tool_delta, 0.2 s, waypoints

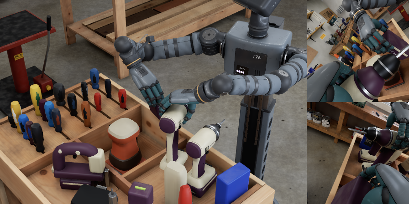R -16 1043 1463, 20 97 11, 54 -2 -84, 71, tips 20 5 126, 21 91 127, 4 90 125, -14 88 121, -28 90 109. L 56 986 1263, -27 96 -1, 84 23 -49, 48, tips 17 -16 124, 21 -79 126, 4 -80 126, -13 -81 122, -27 -85 110. Camera 2169, -1 59 81, 100 2 0

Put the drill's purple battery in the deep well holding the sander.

R493514496503487491485t500528498i500487501m500487498r501494500l500500499 L501508526500500500485t500467491i500520496m500510497r500505499l500500500
